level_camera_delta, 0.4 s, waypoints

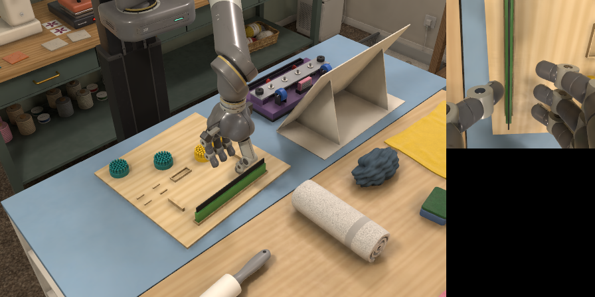R -14 827 951, -6 100 6, -70 -8 71, 35, tips 0 -32 176, 30 26 178, 0 26 178, -30 26 178. Base. Camera 1808, -3 64 77, 100 4 0

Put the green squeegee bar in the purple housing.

R500523481499500499496t500503500i500500500m500500500r500500500 B501500500
